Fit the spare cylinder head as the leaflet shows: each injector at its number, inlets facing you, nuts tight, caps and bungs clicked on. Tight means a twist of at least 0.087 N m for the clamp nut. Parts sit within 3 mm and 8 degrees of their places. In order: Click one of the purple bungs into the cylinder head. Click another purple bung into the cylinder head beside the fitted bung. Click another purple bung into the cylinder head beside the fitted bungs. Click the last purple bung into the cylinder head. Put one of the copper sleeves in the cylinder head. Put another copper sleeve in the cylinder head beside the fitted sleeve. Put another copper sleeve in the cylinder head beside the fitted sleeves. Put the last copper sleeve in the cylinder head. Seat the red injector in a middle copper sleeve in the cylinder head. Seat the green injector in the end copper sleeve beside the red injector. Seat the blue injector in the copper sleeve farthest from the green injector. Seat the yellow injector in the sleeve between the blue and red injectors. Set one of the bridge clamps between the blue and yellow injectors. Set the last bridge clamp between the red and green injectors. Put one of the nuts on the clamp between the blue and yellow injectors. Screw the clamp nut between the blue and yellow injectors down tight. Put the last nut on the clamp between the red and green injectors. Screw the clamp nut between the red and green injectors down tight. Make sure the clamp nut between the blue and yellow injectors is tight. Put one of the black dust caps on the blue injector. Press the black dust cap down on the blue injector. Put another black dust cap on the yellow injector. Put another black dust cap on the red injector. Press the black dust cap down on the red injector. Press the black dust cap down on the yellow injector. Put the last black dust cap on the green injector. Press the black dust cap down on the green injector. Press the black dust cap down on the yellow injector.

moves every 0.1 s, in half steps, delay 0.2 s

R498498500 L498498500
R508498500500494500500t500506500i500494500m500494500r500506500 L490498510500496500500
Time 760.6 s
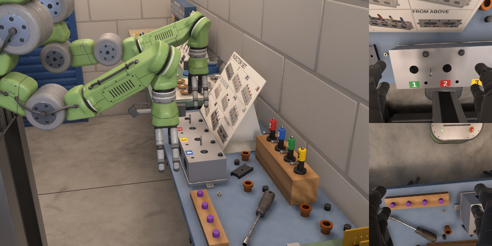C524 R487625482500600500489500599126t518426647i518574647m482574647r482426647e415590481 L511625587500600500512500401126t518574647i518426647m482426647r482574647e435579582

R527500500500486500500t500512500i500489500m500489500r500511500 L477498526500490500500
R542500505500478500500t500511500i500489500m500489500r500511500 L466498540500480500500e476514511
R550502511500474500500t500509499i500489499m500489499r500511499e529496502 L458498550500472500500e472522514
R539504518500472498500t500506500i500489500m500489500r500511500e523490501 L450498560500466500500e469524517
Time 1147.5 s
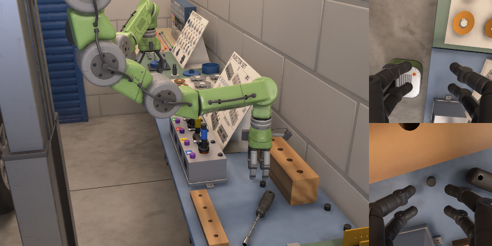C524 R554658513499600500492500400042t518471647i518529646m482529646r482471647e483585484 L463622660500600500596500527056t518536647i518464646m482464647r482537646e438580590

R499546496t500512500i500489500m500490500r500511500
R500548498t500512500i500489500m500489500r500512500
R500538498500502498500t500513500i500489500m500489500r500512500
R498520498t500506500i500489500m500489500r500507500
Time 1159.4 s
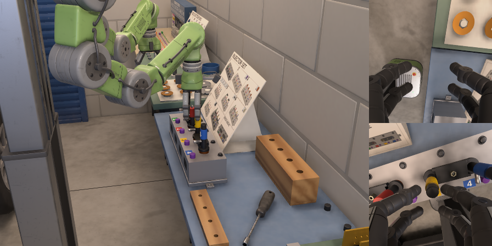C524 R505627553500600500491500400027t519479646i518523647m482520647r482480646e463582491 L463622661500600500596500527056t518536647i518464646m482464647r482537646e438580590

hold
R500500498
hold
hold
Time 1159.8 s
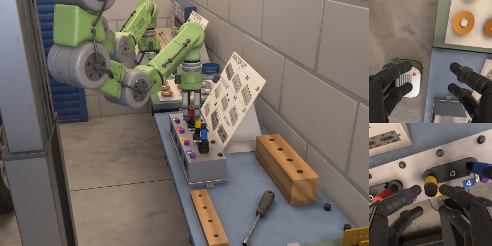C524 R505627553500600500491500400025t519480647i518521647m482520647r482480646e462582491 L463622660500600500596500527056t518536647i518464646m482464647r482537646e438580590

R497498497
hold
Rt500505500i500494500m500494500r500505501
Rt500510500r500510501
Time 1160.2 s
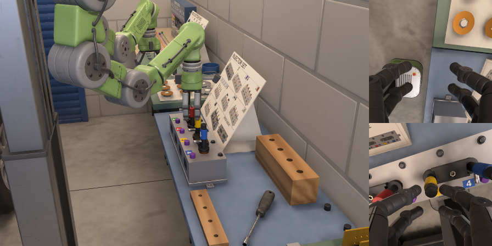C524 R505627553500600500491500400025t519480647i518521647m482520647r482480646e462582491 L463622660500600500596500527056t518536647i518464646m482464647r482537646e438580590

Rt500505500i500494500r500505500
Rt500505500i500494500m500494500r500506500
Rt500502499i500496498m500497499r500504498
Rt500503498i500494497m500496498r500505498
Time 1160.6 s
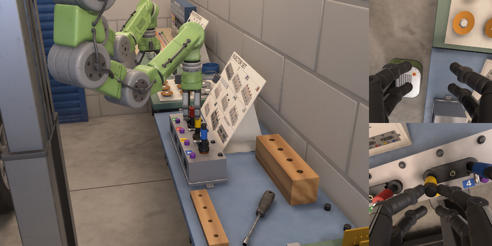C524 R505627553500600500491500400014t519486647i518516647m482515647r482487647e462582491 L463622660500600500596500527056t518536647i518464646m482464647r482537646e438580590

hold
Rt500503499i500495498
Ri500496499
hold
hold
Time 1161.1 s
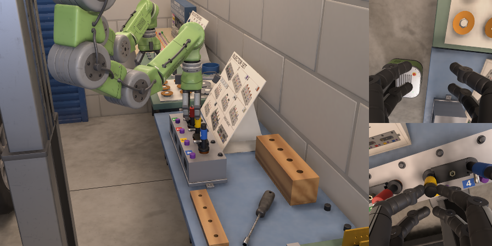C524 R505627553500600500491500400013t519486647i518516647m482510645r482492645e462582491 L463622660500600500596500527056t518536647i518464646m482464647r482537646e438580590

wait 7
R497496497
R497494497
R500494498
R500494498
hold
hold
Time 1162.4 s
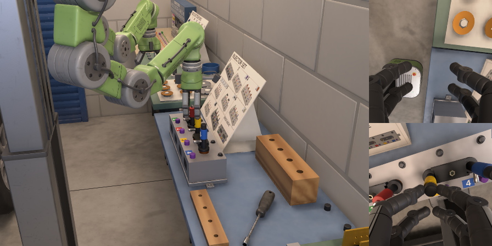C524 R505626553500600500491500400014t519486647i518516647m482510645r482492645e462582491 L463622660500600500596500527056t518536647i518464646m482464647r482537646e438580590

Rt500503499i500496499 L511484502
R498498498t500501500i500499500 L525466509
Rt500499500i500501500m500501500r500499500 L541448518
Ri500501500m500502500r500498500 L552434521
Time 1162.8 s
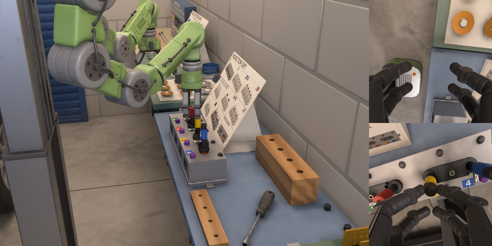C524 R505626553500600500491500400014t519486647i518516647m482510645r482492645e462582491 L464621661500600500596500527056t518536647i518464646m482464647r482537646e438579591

Rt500498500i500502500m500503500r500497500 L561424523
Rt500497499i500502499m500503500r500497500 L563420525
R499496496t500494500i500505500m500506501r500492501 L561422525
R499490496t500490500i500510499m500512501r500486501 L554428523
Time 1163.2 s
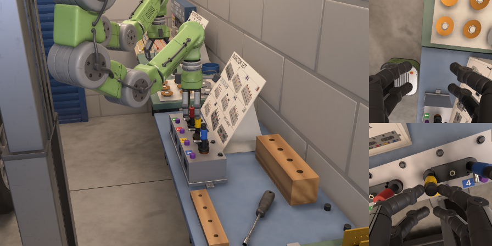C524 R505626553500600500491500400017t519485647i518518648m482512645r482490645e462582491 L475608665500600500596500527056t518536647i518464646m482464647r482537646e444570599

R497486497t500486500i500514500m500517501r500481501 L542442515
R497482497t500483500i500517500m500520501r500479501 L529460510
R498478498t500482500i500518500m500521501r500479501 L513478503
R501478496t500482499i500519499m500521500r500480500 L502490500
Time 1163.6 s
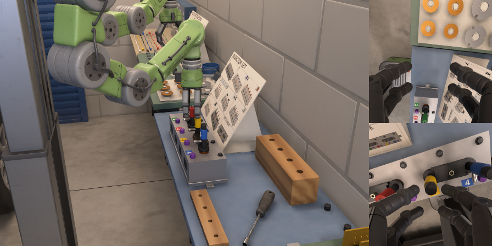C524 R505624553500600500491500400036t519474647i518526647m482522646r482478646e462581491 L487594671500600499596500527056t518536647i518464646m482464647r482537646e452558607

R510484481500508500500t500482500i500519500m500520500r500480500
R525490464500516500500t500482500i500519500m500519500r500481500
R539490444500526500500t500483500i500519500m500519500r500481500
R552490429500534500500t500481499i500519499m500519499r500481499
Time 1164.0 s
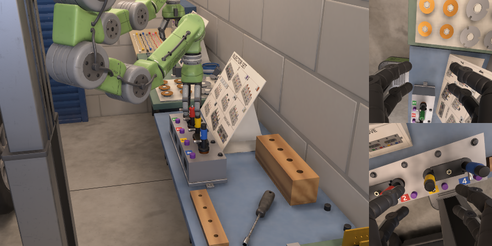C524 R506620551500600500489500401080t519452647i518548647m482547647r482454647e463579491 L489591672500600500596500527056t518536647i518464646m482464647r482537646e453555609

R558488421500538500500t500489500i500514499m500515499r500485499
R560488421500538500500t500493500
R560488421498538500500t500496500i500502500
R560488419498538498500t500498500
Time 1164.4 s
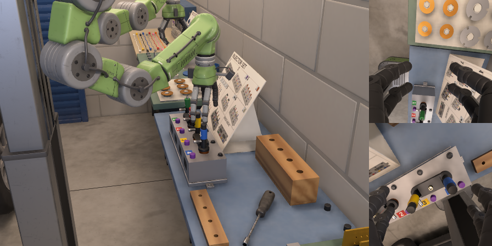C524 R517618538500600501467501406125t519429646i518571647m482570647r482430647e464579486 L489591671500600500596500527056t518536647i518464646m482464647r482537646e453556608

R560488419498538498500
R560486419498540498500
R560486419500540500500
R560488419500538500500
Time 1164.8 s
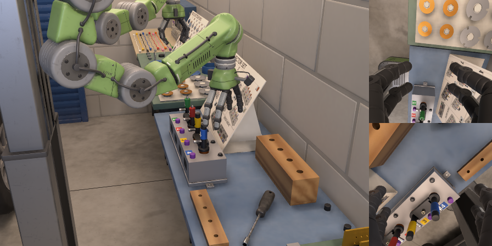C524 R530616521500600500442500419126t519426647i518573646m482573646r482427646e468578482 L489591672500600500596500527056t518536647i518464646m482464647r482537646e453556609

R560488421498538498500
R560488419498538498500
R560488419500538498500
R560486419500538498500
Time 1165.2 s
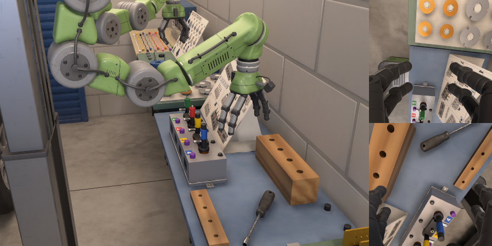C524 R545613502499600500419500442126t519427647i518573646m482573646r482427646e477575478 L489591671500600500596500527056t518536647i518464646m482464647r482537646e453556609

R558488420498540498500
R560486419498540498500
R560486421500538498500
R560486421500538498500
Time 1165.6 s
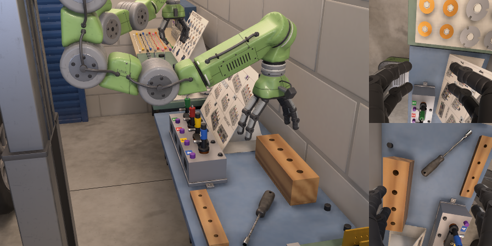C524 R558611485499600500405499468126t519427647i518573646m482573646r482427646e487572474 L489591671500600500596500527056t518536647i518464646m482464647r482537646e453556609

R556488422500538498500
R553488427500536498500
R542490441500528498500
R530492459500520498500
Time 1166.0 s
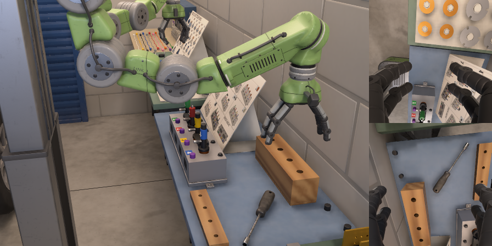C524 R569609471499600500400499492126t519427647i518573646m482573646r482427646e496570470 L489591671500600500596500527056t518536647i518464646m482464647r482537646e453556609

R514494479
R502496491
hold
hold
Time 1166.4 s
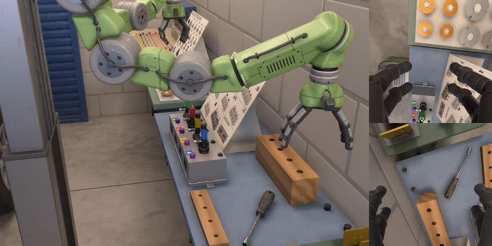C524 R577607461500600500400500508126t519427647i518573646m482573646r482427646e503567466 L489591671500600500596500527056t518536647i518464646m482464647r482537646e453556609

hold
hold
R500500500
hold
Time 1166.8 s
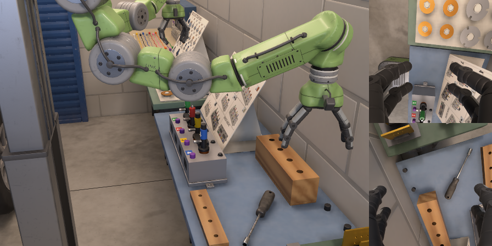C524 R576607461500600500400500508126t519427647i518573646m482573646r482427646e503567466 L488591671500600500596500527056t518536647i518464646m482464647r482537646e453556609

R498500500
hold
hold
hold
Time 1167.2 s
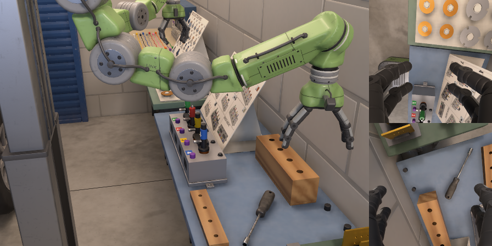C524 R577607462500600500400500508126t519427647i518573646m482573646r482427646e503567466 L489591671500600500596500527056t518536647i518464646m482464647r482537646e453556609

R498502498 L497502497
R498512498e502512502 L497512497e502514502
R498526498e504526501 L498526498e502528502
R497540497e502538500 L500540498e502540502
R498548498e502544500 L500548498e502548502
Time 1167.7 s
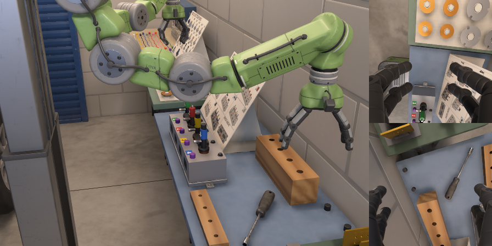C524 R577609462500600500400500508126t519427647i518573646m482573646r482427646e503568466 L488592671500600500596500527056t518536647i518464646m482464647r482537646e453557608

R498550498e502548502 L500550498e502550502
R498548498e504548501 L498546498e502548502
R500544498e504546501 L498544498e502546502
R498542498e504544501 L497542497e502544502
